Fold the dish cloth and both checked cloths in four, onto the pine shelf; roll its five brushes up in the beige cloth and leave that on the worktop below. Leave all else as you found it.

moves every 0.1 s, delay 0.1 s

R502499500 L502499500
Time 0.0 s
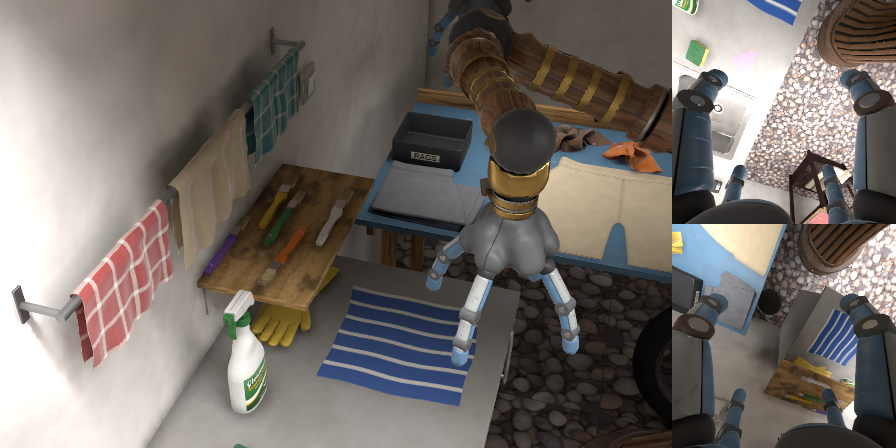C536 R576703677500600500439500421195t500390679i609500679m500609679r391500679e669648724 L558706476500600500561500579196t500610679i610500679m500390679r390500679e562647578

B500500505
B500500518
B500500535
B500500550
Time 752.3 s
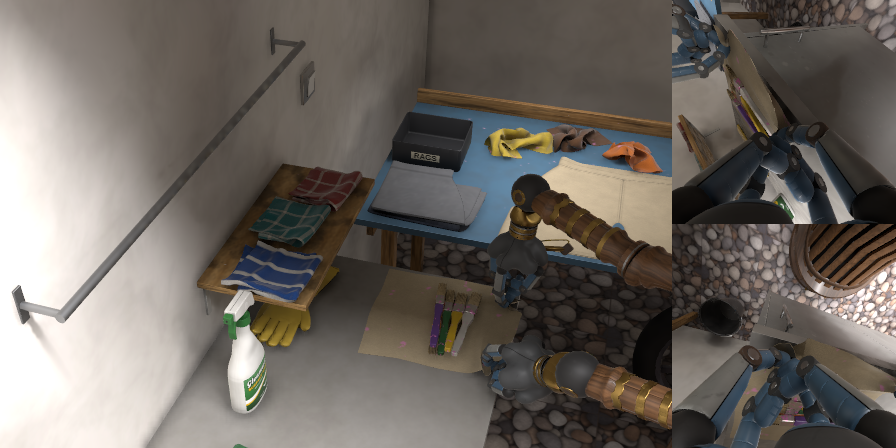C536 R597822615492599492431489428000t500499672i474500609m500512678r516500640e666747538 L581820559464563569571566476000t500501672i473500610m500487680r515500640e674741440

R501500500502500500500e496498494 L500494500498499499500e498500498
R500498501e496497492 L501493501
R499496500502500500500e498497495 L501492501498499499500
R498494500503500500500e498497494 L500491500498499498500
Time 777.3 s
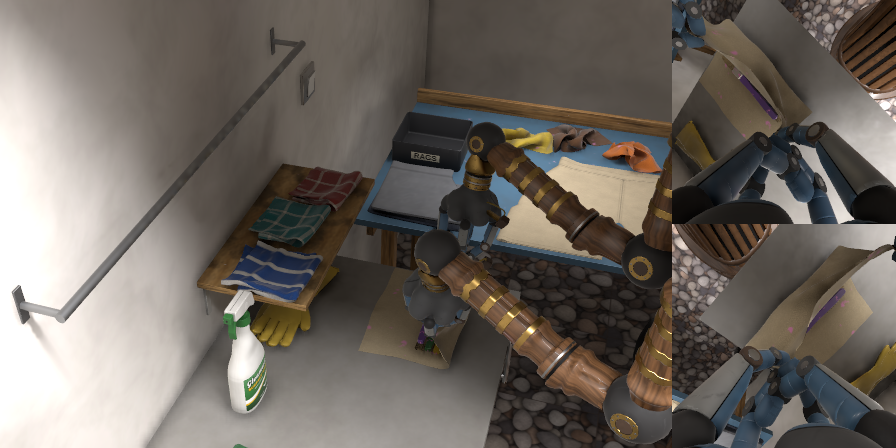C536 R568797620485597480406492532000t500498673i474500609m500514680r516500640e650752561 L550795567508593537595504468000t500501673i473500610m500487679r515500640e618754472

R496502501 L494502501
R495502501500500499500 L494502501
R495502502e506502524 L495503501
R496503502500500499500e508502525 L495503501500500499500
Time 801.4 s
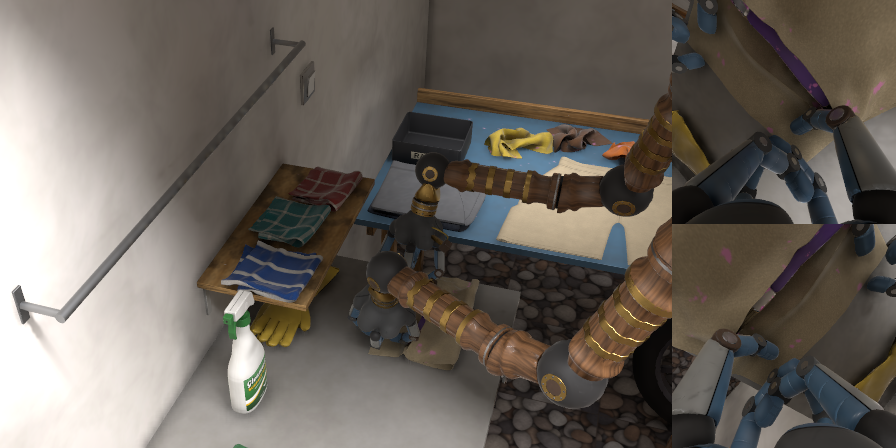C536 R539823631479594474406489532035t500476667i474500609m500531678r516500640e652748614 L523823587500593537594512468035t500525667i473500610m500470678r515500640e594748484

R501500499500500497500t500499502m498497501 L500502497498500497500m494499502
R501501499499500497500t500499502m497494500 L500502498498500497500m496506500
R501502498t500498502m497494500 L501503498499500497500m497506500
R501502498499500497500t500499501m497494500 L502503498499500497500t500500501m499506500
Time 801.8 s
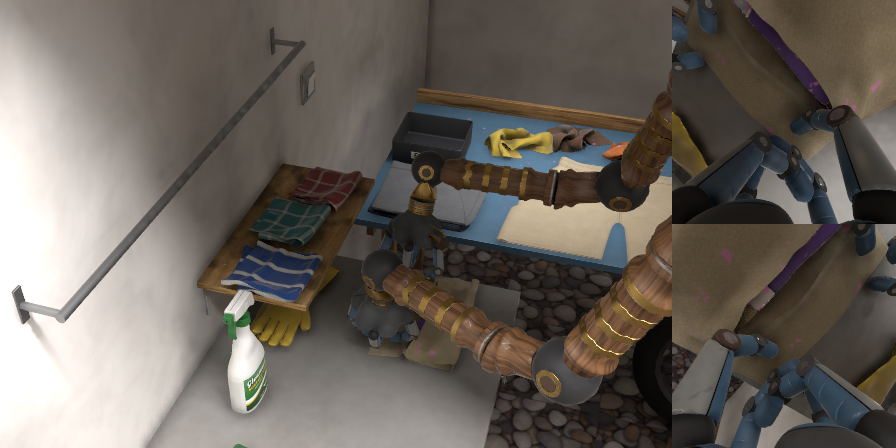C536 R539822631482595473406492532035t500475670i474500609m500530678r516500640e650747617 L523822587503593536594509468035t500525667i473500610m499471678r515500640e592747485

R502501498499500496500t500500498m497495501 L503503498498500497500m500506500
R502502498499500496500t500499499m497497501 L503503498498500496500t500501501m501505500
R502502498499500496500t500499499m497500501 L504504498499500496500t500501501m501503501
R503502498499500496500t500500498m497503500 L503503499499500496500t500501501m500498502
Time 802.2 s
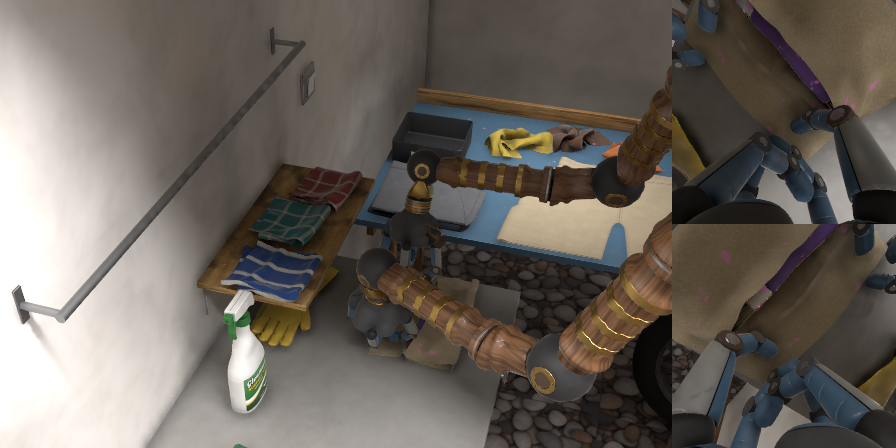C536 R538822631485595472406494532033t500474669i474500609m500527679r516500640e648745619 L523822586506594534594506468031t500526668i473500610m502476678r515500640e590746486

R503503498499500496500t500501498m497506499 L503502499498500496500m499493503
R502502498499500496500t500502498m497506500 L503503499498500496500t500501501m497489503
R501502499499500496500t500502498m497506500 L503503499499501497500t500501501m496490502
R501501499499500497500t500502497 L503503498499501497500t500501502m495490503
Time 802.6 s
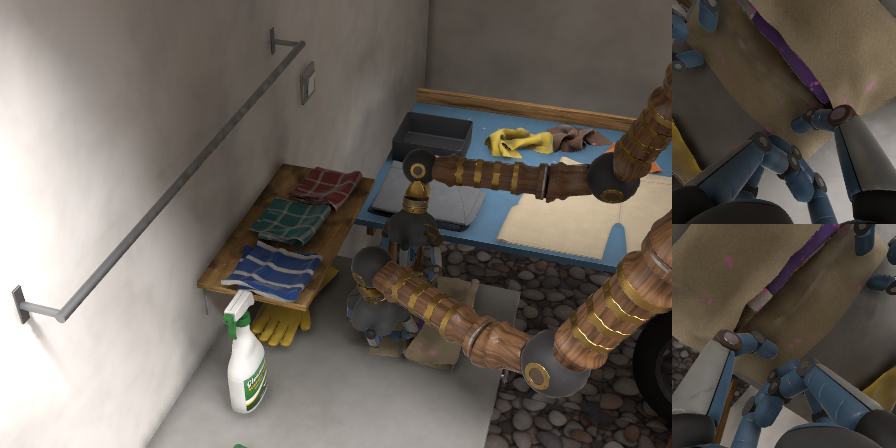C536 R539822631489595471405499533036t500474667i474500609m500530678r516500640e646744621 L523822586510594533595501468032t500527669i473500610m502475678r515500640e587745487

R501501499499500497500m497505503 L502502498498500496500m494488504
R501501499499500497500t500502498m497500502 L501502499498500496500t500501502m493488504
R501502499499500497500m498495501 L501503499499500497500t500501502m493490504
R501503499499500497500t500501499m497494500 L501503498499500497500t500501502m494491504
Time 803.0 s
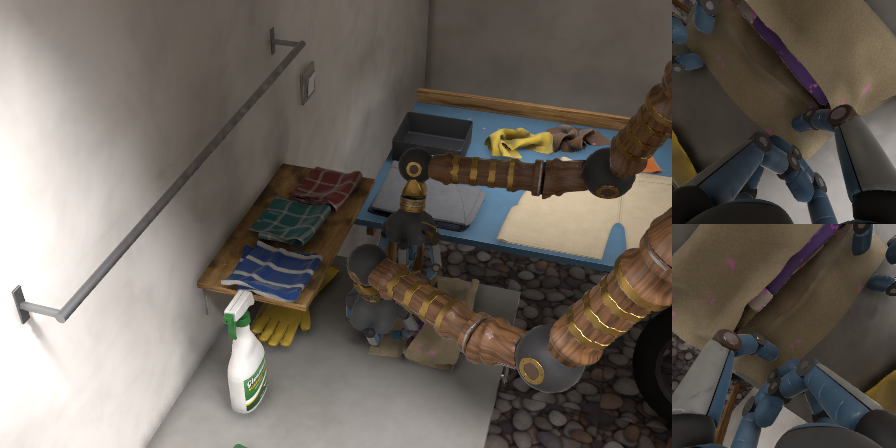C536 R539822631493595470405503532034t500477664i474500609m500531678r516500640e644743623 L524822587514594531595497468036t500528672i473500610m501472678r515500640e585744489

R502503498499500497500m497494501 L502504497t500501502m494494503
R504502497m496495501 L503504497t500502502m495495503
R506502497t500500501m496500502 L505503496t500502502m495497502
R508502496m496506503 L508503495t500503503m496499502
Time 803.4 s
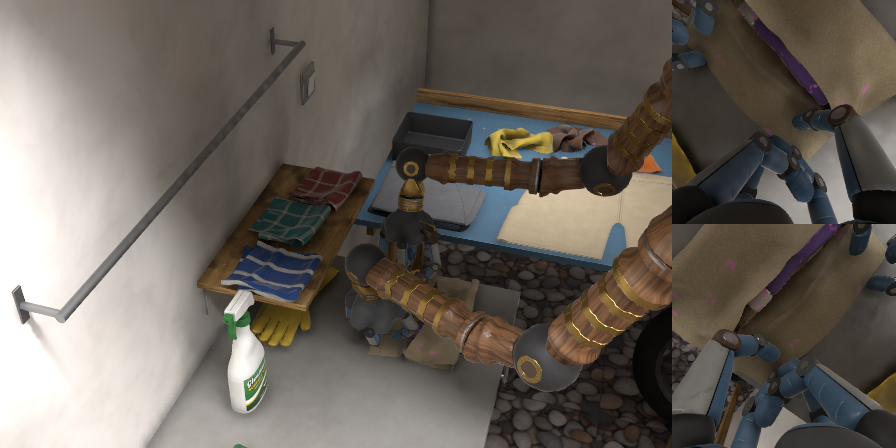C536 R539822631494595469405505532027t500478663i474500609m500524678r516500640e643742624 L524822587515594531595496468038t500529674i473500610m500472678r515500640e585743489

R509502496m496511503 L509503495t500503503m496501502
R509502495t500499501 L510504495m497504501
R508502495t500499501m496508501 L509504496m497506500
R508502496500500498500m496507501 L509503496m498506499
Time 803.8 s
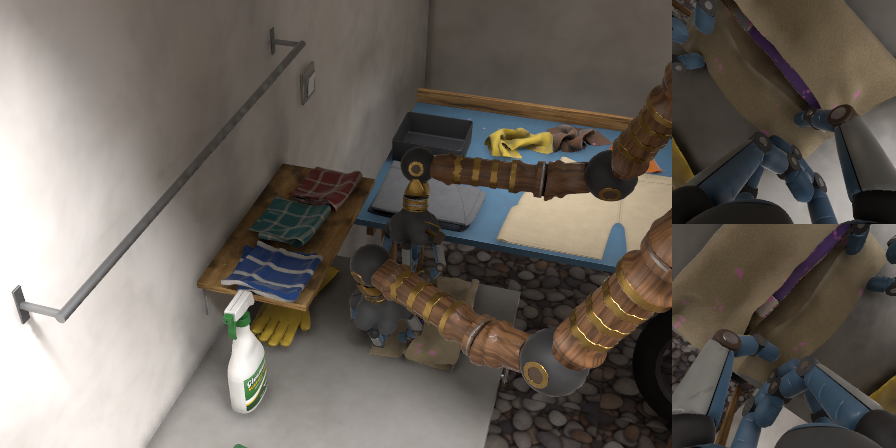C536 R541821630494595469405505532035t500477665i474500609m499532679r516500640e645744622 L526821585515594531595496468042t500533678i473500610m501472680r515500640e587745488

R508503496t500499502m497503500 L508503497
R507502496m498497500 L507502497t500498498m499500499
R506502496t500499502m498492499 L506502497m499494500
R505502497m499493500 Lt500498497m500494500
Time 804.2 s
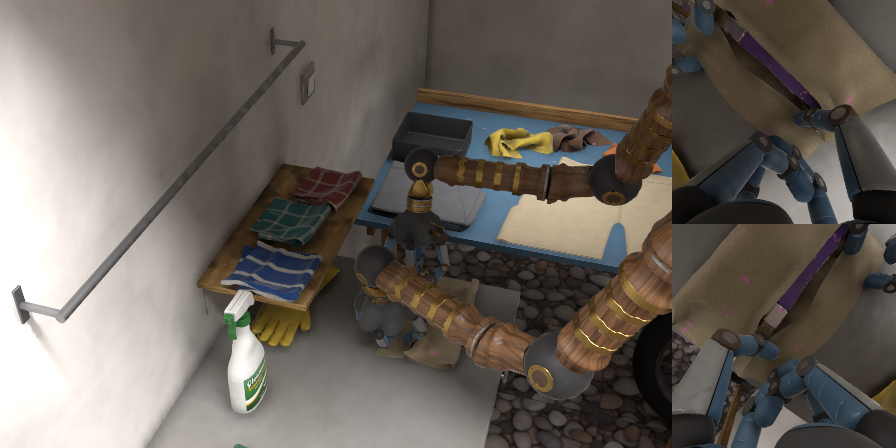C536 R543821629494595469405505532040t500476666i474500609m499536679r516500640e647745620 L529822585515594531595495468037t500533677i473500610m500477679r515500640e589746487

R503502498m500494500 Lt500498497m500493500
Rt500499500m501494500 Lm500491502
Rt500500499m502495500 L501500499m500490504
Rt500496499 L501500499t500502502m500493504
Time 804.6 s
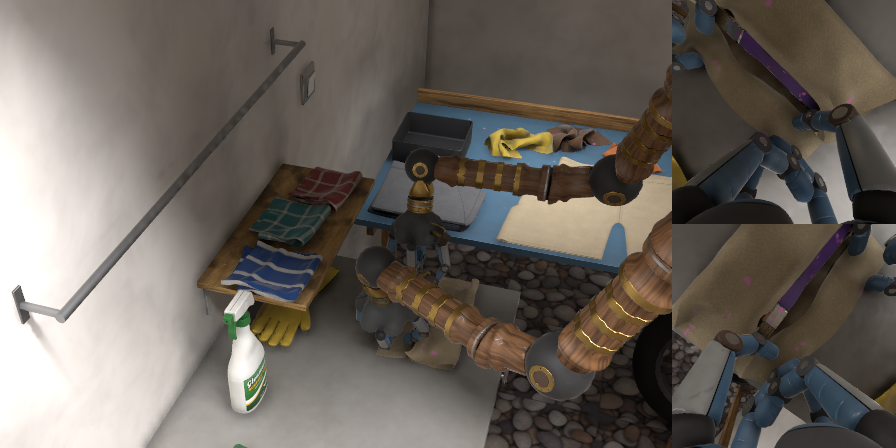C536 R544821629495595469406506532031t500476667i474500609m500527679r516500640e647745620 L529822585516594531594495468038t500529673i473500610m501472677r515500640e589746487

Rt500491501m500502501 Lt500504504m500497503
Rt500491501m499507501 Lt500504504m499501502
Rt500492501m498506500 Lt500503503m499503501
Rt500497499m497506500 Lt500502502
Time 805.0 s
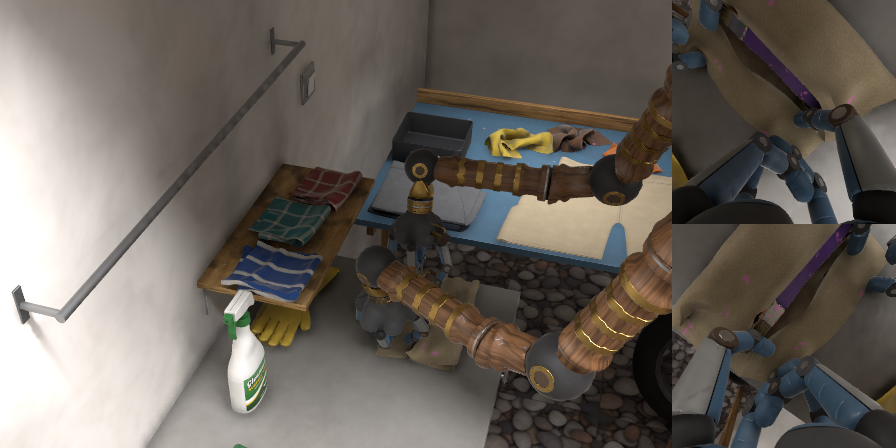C536 R544822629496595469406506532036t500470667i474500609m501525678r516500640e647745620 L529822585516594531595495468041t500532677i473500610m501471679r515500640e589746486

Rt500503497m496507500 Lt500500501m498502501
Lt500498499m498500501
Lt500495497m497498501
Rt500509497m501497501 Lt500498498m497496501
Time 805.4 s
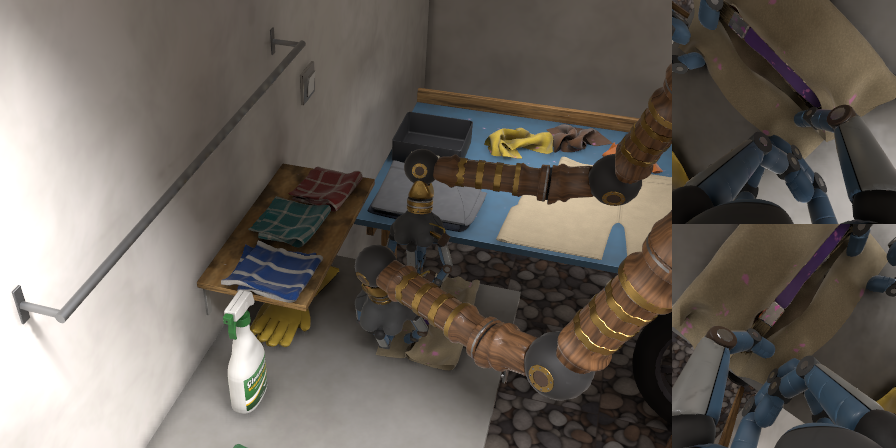C536 R544822629496595469405506532041t500470664i474500609m499530677r516500640e647745620 L529821585516594531595495468040t500533678i473500610m501474680r515500640e589746487

Rt500508498m503494501 Lt500501500m497494501
Rt500506499m504494501 Lt500503502m497493501
Rm503495500 Lm497492501
Rt500500501m501500502 Lm497492502
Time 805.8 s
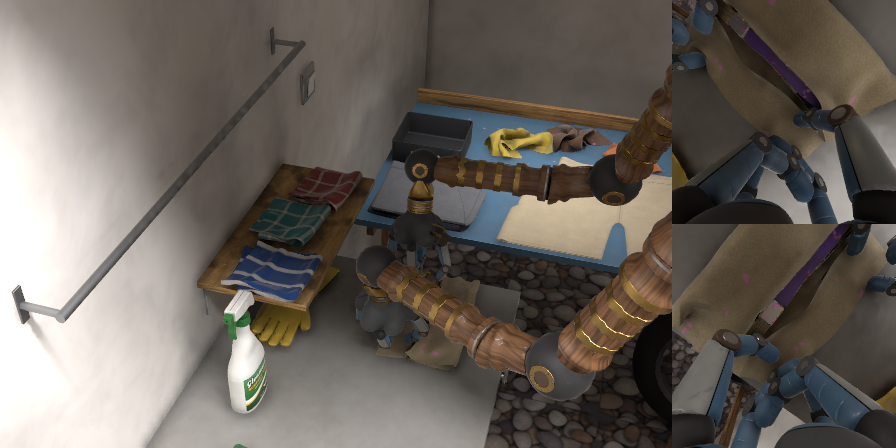C536 R544822629496595469406506532028t500478662i474500609m502525678r516500640e647745620 L529822585516594531595495468041t500533677i473500610m501472678r515500640e589746486

Rm498505503 Lm497492503
Rt500499501m495511503 Lm497494503
Rt500499501m493509502 Lm498497503
Rt500499502m491508501 Lm498500502
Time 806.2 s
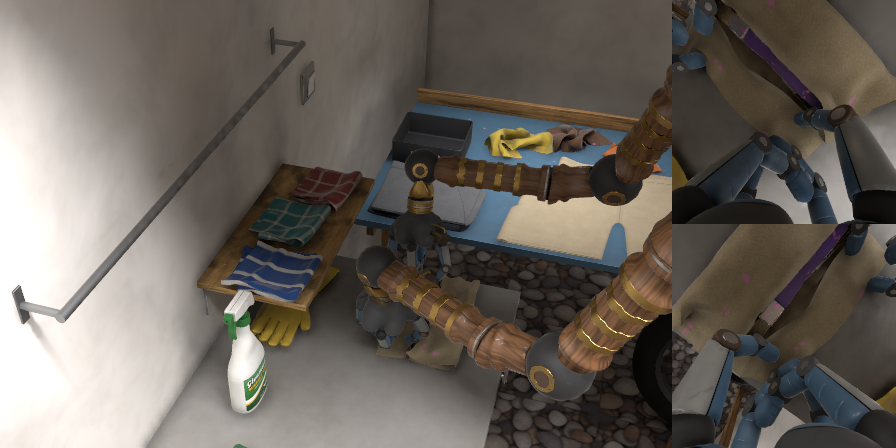C536 R544822629496595469406506532029t500478663i474500609m502526678r516500640e647745620 L530822585516594531594495468043t500533678i473500610m501471678r515500640e589746487

Rm491508501 Lm498503501
Rm492509501 Lm498502501
Rt500500502m495510503
Rm499510504 Lm497499502
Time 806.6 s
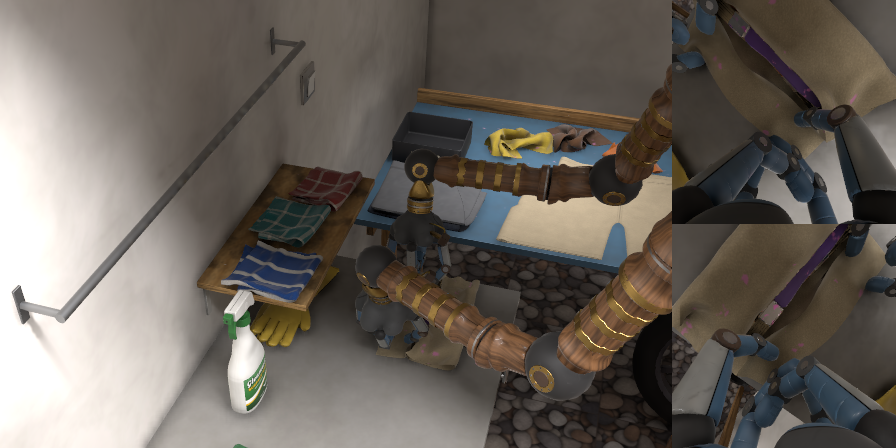C536 R544821629496595469405506532033t500477665i474500609m497529677r516500640e647745620 L529822585516594531595495468040t500533678i473500610m501474679r515500640e589746487

Rt500499502m503506503 Lm497497502
Rt500501502m503507503 Lm497495502
Rt500501502m500506499 Lm497493501
Rt500501502m498506499 Lm497493500
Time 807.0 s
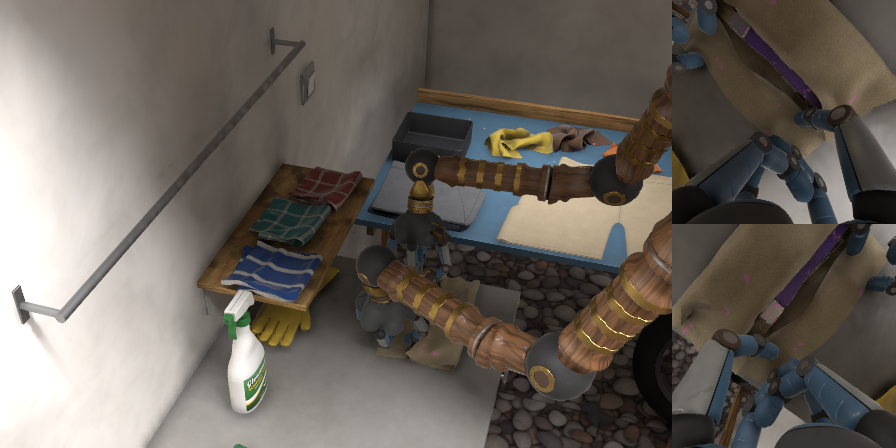C536 R545821629495595469406506532034t500477668i474500609m498531678r516500640e647745620 L529821585515594531595495468040t500533678i473500610m501473680r515500640e589746487

Rt500499502m496506499
Rt500500501m494506499 Lm498493501
Rt500498499m494506499 Lm498493503
Rt500492501m496506499 Lt500499498m498495503
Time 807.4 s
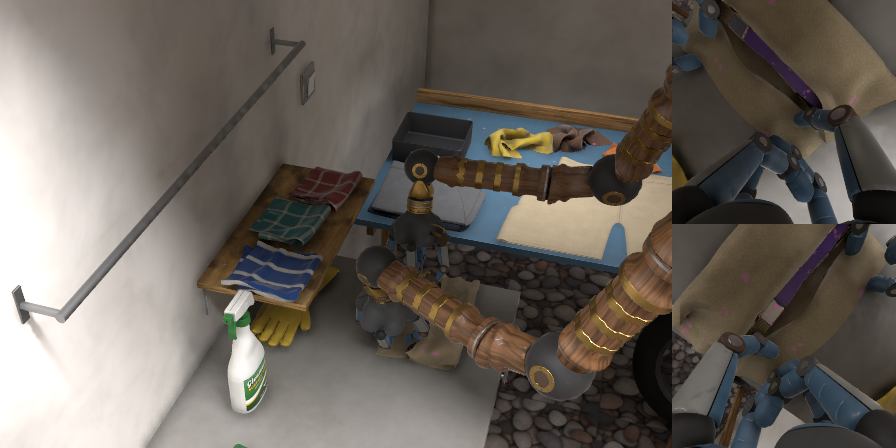C536 R544822629496595469406506532038t500477670i474500609m496535676r516500640e647745620 L530822585516594531594495468042t500533678i473500610m501471678r515500640e589746487

Rt500491501m499507499 Lt500499497m498500502
Rt500491501m504508501 Lt500500499m498503501
Rt500493500m508511502 Lt500501501m498504501
Rt500498499m509513504 Lt500501502m498504501
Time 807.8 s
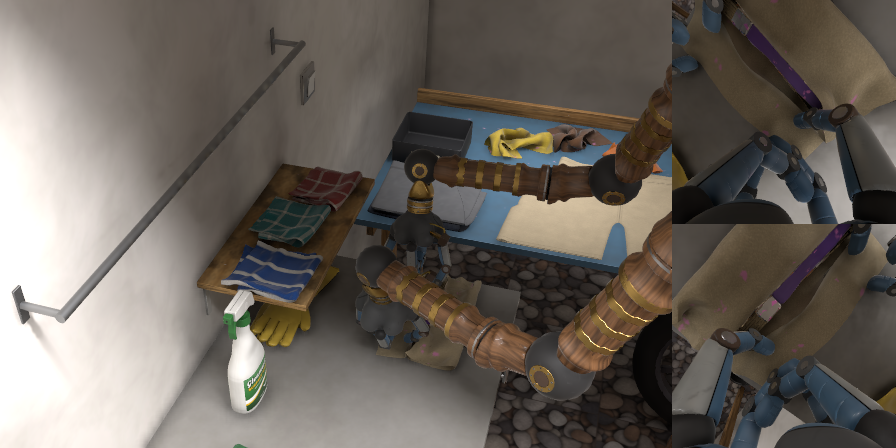C536 R544822629496595469406506532054t500468670i474500609m494543674r516500640e647745620 L529822585516594531595495468040t500532676i473500610m501473679r515500640e589746487

Rt500505497m509513503 Lm498502501
Rt500509496m504514502 Lm499499501
Rt500507497m497514502 Lm499495502
Rm490514502 Lm499492501
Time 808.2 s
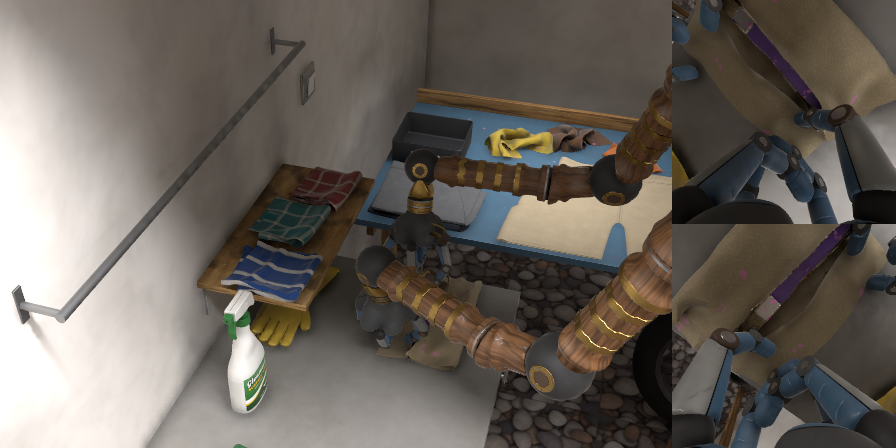C536 R544822629496595469406506532062t500473667i474500609m504555677r516500640e647745620 L529821585515594531595495468038t500533677i473500610m501475679r515500640e589746486

Rm490514502 Lt500495498m499494500
Rm490513501 Lm499494500
Rm490512501 Lm499494499
Rm490510500 Lt500498499m498494499
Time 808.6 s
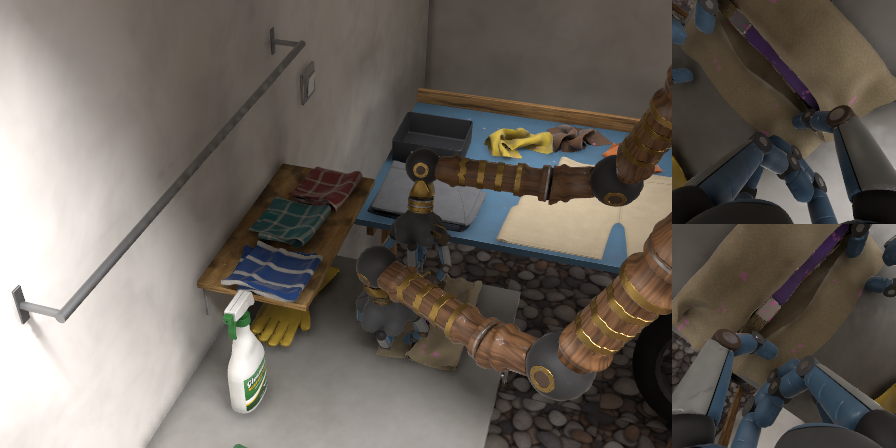C536 R544821629495595469405505532067t500475666i474500609m499562677r516500640e647745620 L530822584516594531594495468037t500529676i473500610m502472678r515500640e589746487

Rm490506500
Rm491503500 Lm498494500
Rm492499501 Lm498492501
Rm493495501 Lm499490502
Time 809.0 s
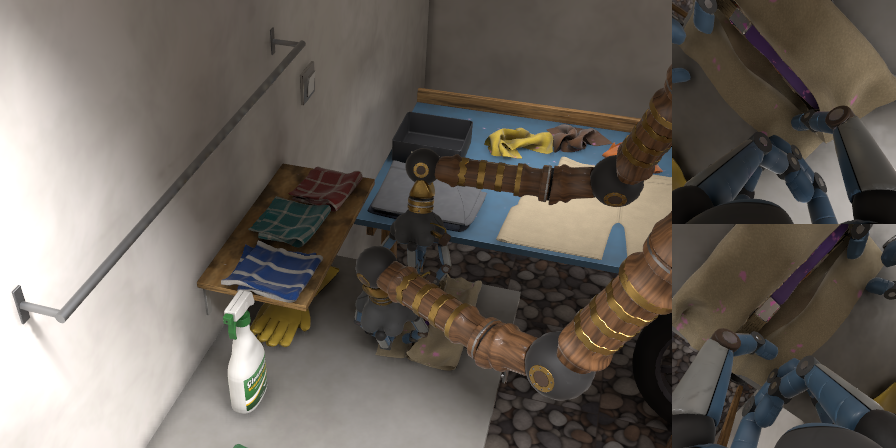C536 R544821629494595469405505532069t500475666i474500609m495564677r516500640e648745619 L530822584516594531594494468041t500528675i473500610m500468676r515500640e589746487

Rm495493501 Lm500487504
Rm496492501 Lm501486504
Rm498490500 Lm501486504
Rm499490499 Lm501486503
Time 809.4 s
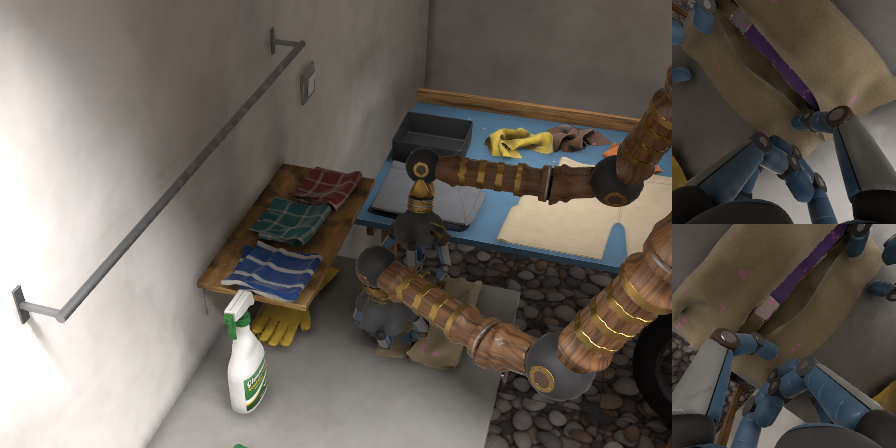C536 R544821629494595469405504532066t500475666i474500609m495560678r516500640e648745619 L529822584516594531595495468048t500528675i473500610m501460678r515500640e589746487

Rm500491498 Lm500486503
R502501498m501496498 L500500499m499486503
R500495499m502502499 L499495499m497486503
R498489500m502509500 L498490500m495486502
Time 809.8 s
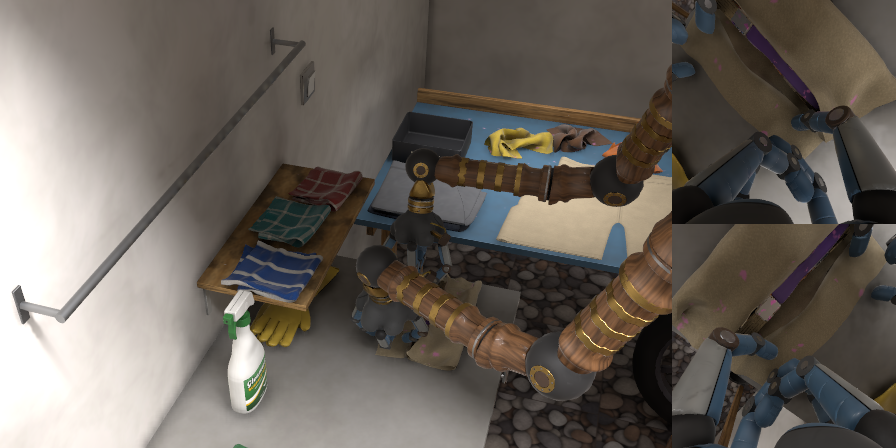C536 R544821629495595469405505532058t500475666i474500609m495552676r516500640e648745619 L529822585516594531595495468055t500528675i473500610m503453679r515500640e589746486

R499486500500500500500m503508502 L499486499m496488501
R503486498501500501500m502505502 L501485496502500501500m499495499
R509486496501500503500m502501502 L505485490504500502500m501499498
R515486495501500505500 L510486484505501503500t500500501m502502498
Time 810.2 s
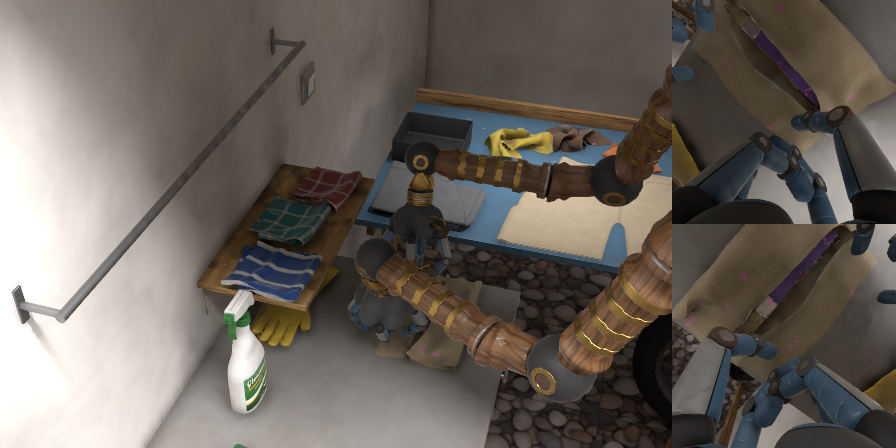C536 R544816629494595470405504532066t500475666i474500609m499561678r516500640e648745620 L529816584515593532595496468070t500527675i473500610m499438681r515500640e590746486

R520488495502500505500m501499501 L514488481506501504500t500500501m501502499
R522490494502500504500 L516489480506500504500t500497497
R521492493501500504500 L516491483505500503500t500498498
R521493494501500503500 L516493486504500503500t500498498
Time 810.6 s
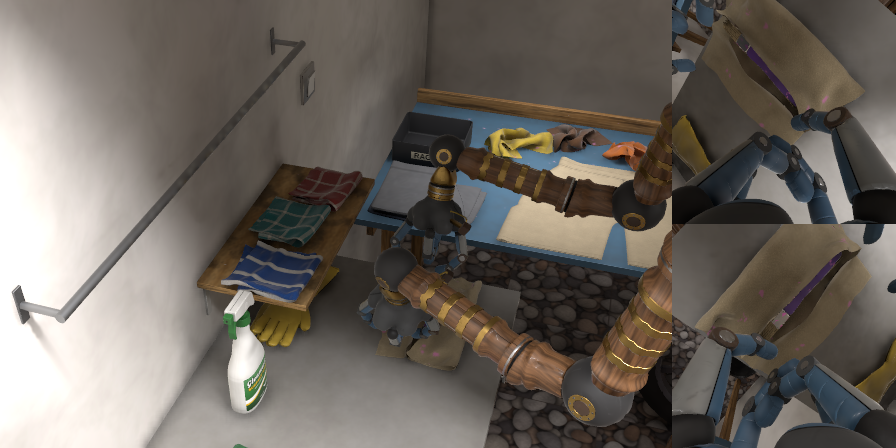C536 R551811628487595472406497533066t500475666i474500609m500560679r516500640e656751605 L534811577510591540594504467067t500527675i473500610m500440679r515500640e603751478

R520494494502500502500 L517495487504500503500t500499499
R520495494502500502500 L518496487503500502500t500500499
R519495493501499502500 L518496488503500502500t500501500
R518497493501499501500 L517497491503500502500t500502502
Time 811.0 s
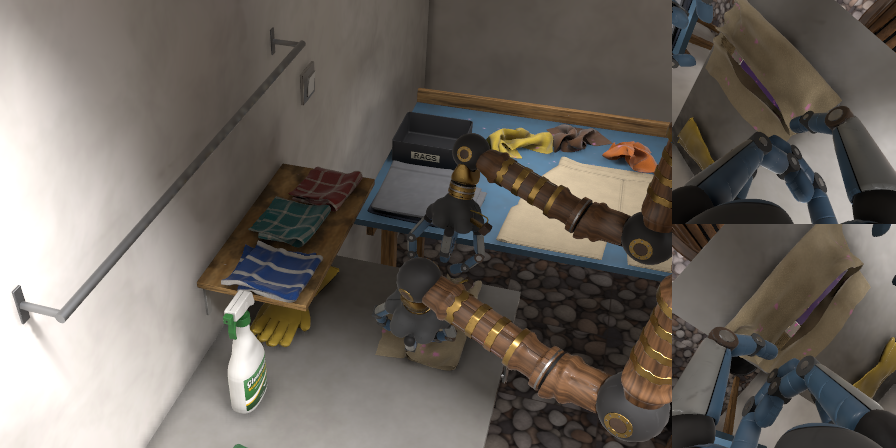C536 R561808626480594473406490533065t500475666i474500609m500560679r516500640e655754581 L542808571506589545594510468065t500525673i473500610m500440679r515500640e615754472

R516498495502500501500 L515499493502500501500
R512499496 L512499495501500501500t500498498
R507500497 L506499497501500501500
hold
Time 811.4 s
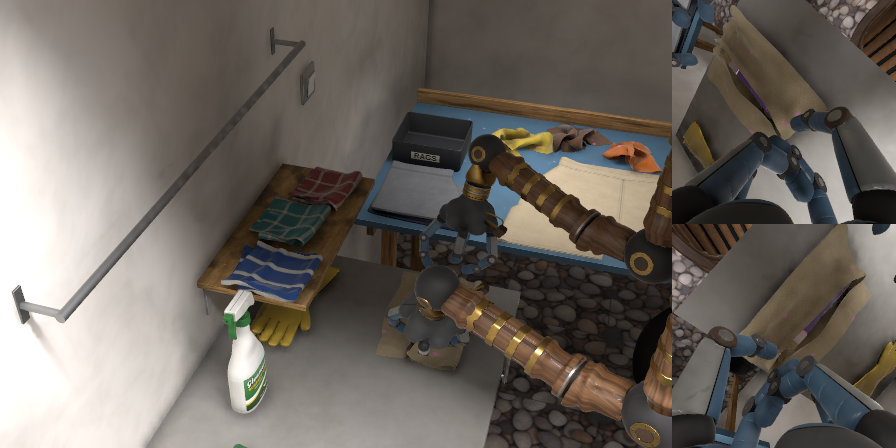C536 R566807624478594475406487533065t500475666i474500609m500560679r516500640e652753566 L547807568504588548594513468066t500526674i473500610m500440679r515500640e624754469

L501500500
Lt500501501
hold
Lt500502502
